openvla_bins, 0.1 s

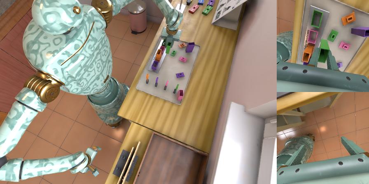R -261 390 838, 7 36 93, -44 85 -30, 110. L 204 -313 952, 7 36 93, 94 28 -18, 23. Base. Camera 1696, -7 -36 -93

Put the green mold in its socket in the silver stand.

128 128 128 128 128 128 255 126 110 133 128 130 131 47 128 128 128
